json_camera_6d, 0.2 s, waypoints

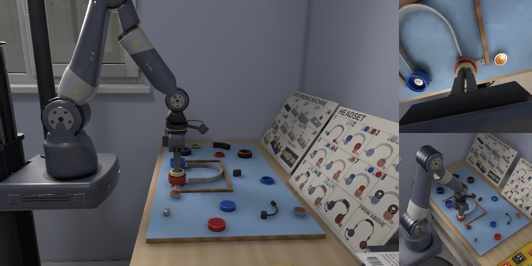R -72 114 918, -1 97 25, 5 25 -97, 8. Base. Camera 409, 1 -97 -25
{"arm": {"position": [-0.072, 0.114, 0.918], "rotation": [0.998, -0.001, 0.056, 0.055, 0.253, -0.966], "gripper": 0.008}, "base": [0.000, 0.000, 0.000]}

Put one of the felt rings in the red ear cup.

{"arm": {"position": [-0.071, 0.119, 0.919], "rotation": [0.998, 0.000, 0.057, 0.055, 0.253, -0.966], "gripper": 0.011}, "base": [0.000, 0.000, 0.001]}
